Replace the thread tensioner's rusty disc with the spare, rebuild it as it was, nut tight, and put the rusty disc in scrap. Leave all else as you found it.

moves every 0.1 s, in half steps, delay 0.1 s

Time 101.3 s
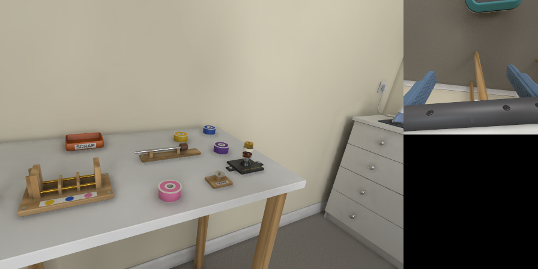C520 R618541355500600500424500435110e628431278

hold
B502500505
B508500518
B515501538
R496502500 B521501558
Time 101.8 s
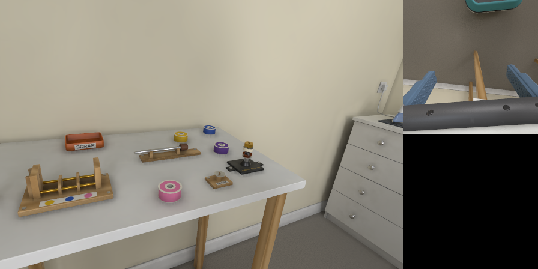C520 R615541356500600500425500434110e627431279

B525501575
R498500499 B528502586
B527503590
B525503588
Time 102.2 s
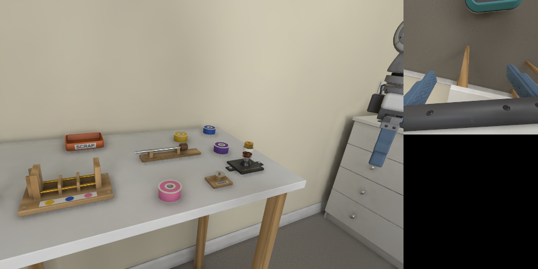C520 R591541359500600500436500424110e616431284

B520504574
B514506554
B506506530
R504498501 B504508512
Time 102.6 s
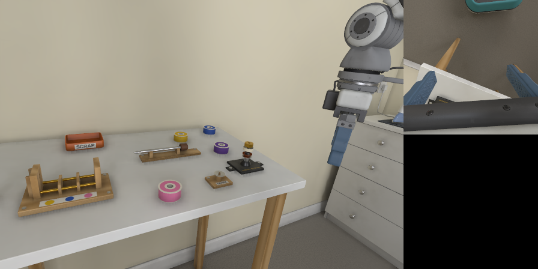C520 R571541357500600500448500415110e606431288

R504498501 B510508505
B520508501
B529507494
B537506486
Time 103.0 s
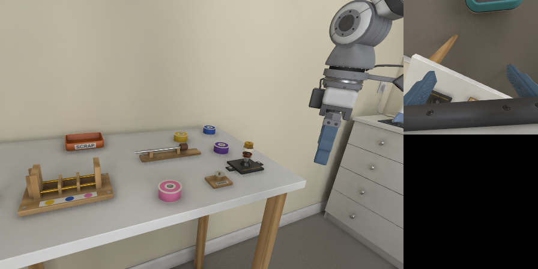C520 R564541357500600500452500412110e601431289

B543505483
B548504482
B552503482
B554503483
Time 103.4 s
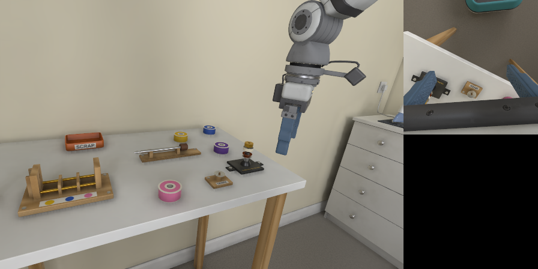C520 R548541365500600500452500412110e586431297

B555502483
B554501483
B551501483
B547500483
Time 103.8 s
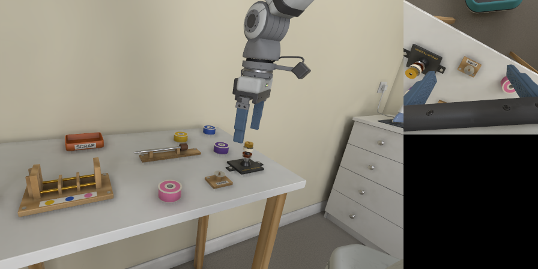C520 R527541377500600500452500412110e567431308

B542500483
B535499483
B527499483
B518499484
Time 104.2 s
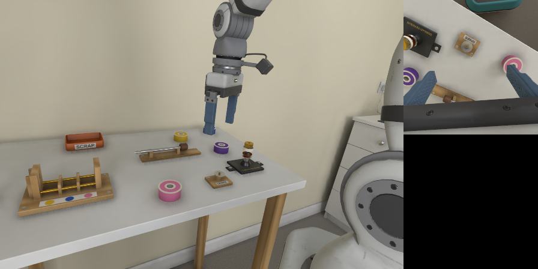C520 R512541385500600500452500412110e551431316

B509499486
hold
hold
hold
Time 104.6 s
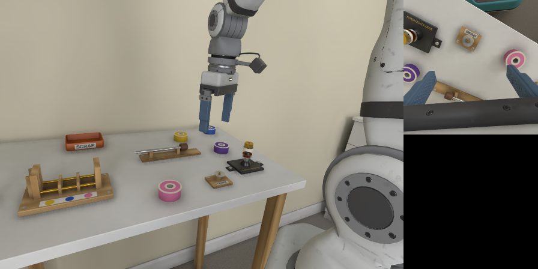C520 R511541387500600500451500413110e547431318

hold
hold
R504486501500534500500 B500500500
R510476506500568500500
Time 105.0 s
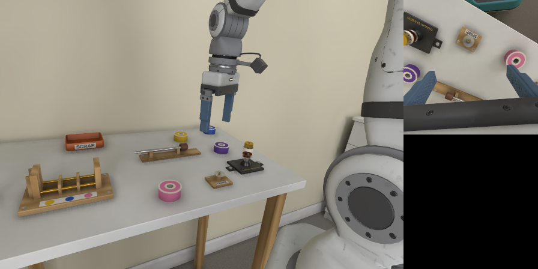C520 R511541387500600500450500413110e547431318

R528478520500582500500
R550488534500582500500
R574496549500582500500
R589498557500582500500
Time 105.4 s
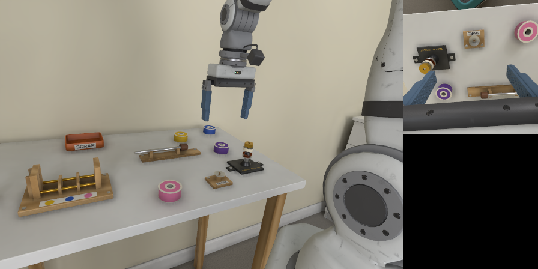C520 R519537392500600500409500458110e549430318

R590500558500582500500
R583500554500582500500
R563500540500582497500
R541500526500576497500
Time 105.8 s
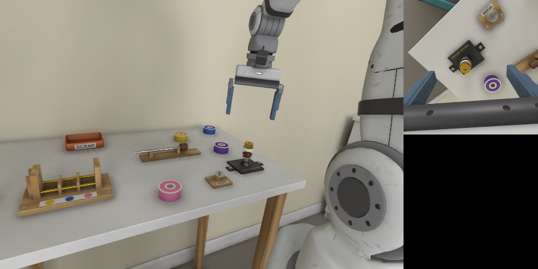C520 R537537404499600500402499518110e551431324

R518500513501548499500
hold
R500500500500502500500
hold
